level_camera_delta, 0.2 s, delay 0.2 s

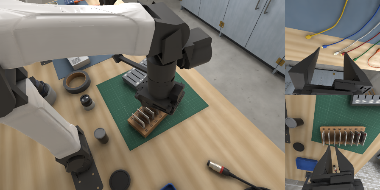R -28 408 272, -4 100 1, 53 1 85, 15. L -219 414 827, -1 100 1, -48 -2 88, 75. Camera 1340, -7 81 58, 100 9 0

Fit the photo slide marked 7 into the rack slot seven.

R484510493499521499500
